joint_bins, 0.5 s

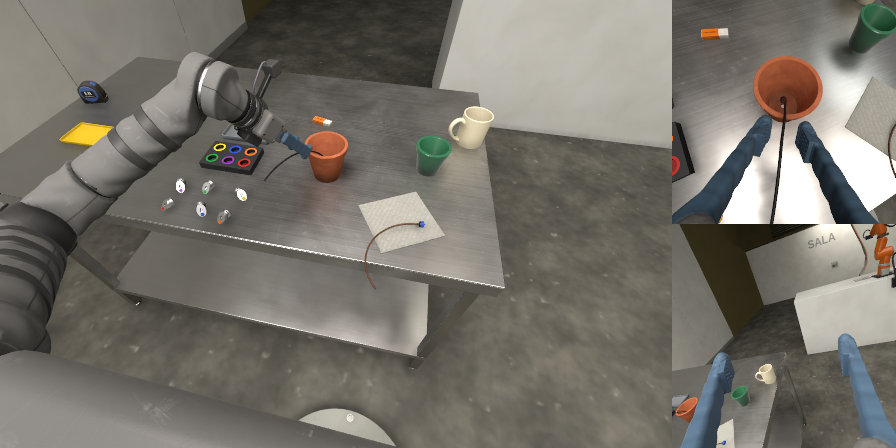R joints 8 56 66 126 -124 99 -21, 395 -523 498, 98 17 -7, 16 -98 -12, 124. L joints 50 48 -41 107 -144 88 -16, 631 223 139, 53 -34 -78, -54 -84 -1, 30. Camera 94 16 570, 61 13 -78, 22 -98 0

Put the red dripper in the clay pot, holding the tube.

128 128 128 128 128 128 128 255 145 145 136 149 143 151 131 214
